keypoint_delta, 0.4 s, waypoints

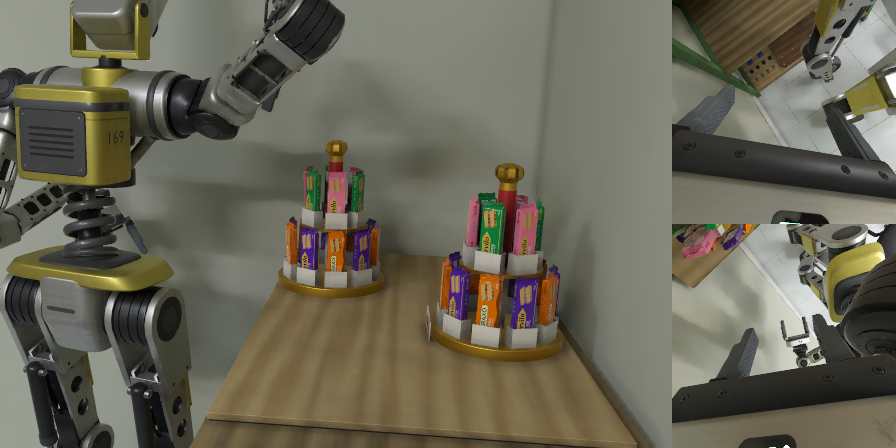R -149 65 1410, -30 94 15, -43 0 -90, 66. L -472 434 1566, 57 78 -25, -71 32 -62, 110. Base. Camera 1292, 1 20 98, 100 -4 0

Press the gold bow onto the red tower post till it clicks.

R501501500496499502498500501 L500500500499500500500500499 B500500500
